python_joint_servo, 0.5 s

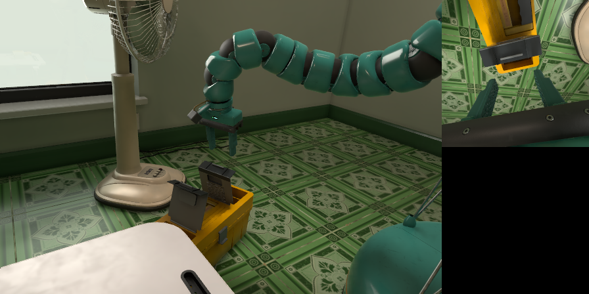R joints -27 9 28 20 41 -40 -55, 618 -247 318, -7 -20 -98, 93 -37 1, 58. Torso joints 233. Camera 471 554 663, 17 -91 -39, -98 -21 5
arm.servo_j([-0.463, 0.161, 0.489, 0.348, 0.720, -0.690, -0.968])
arm.gripper.move(0.058)
torso.move(0.233)

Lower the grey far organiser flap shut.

arm.servo_j([-0.563, 0.166, 0.467, 0.302, 0.611, -0.658, -1.001])
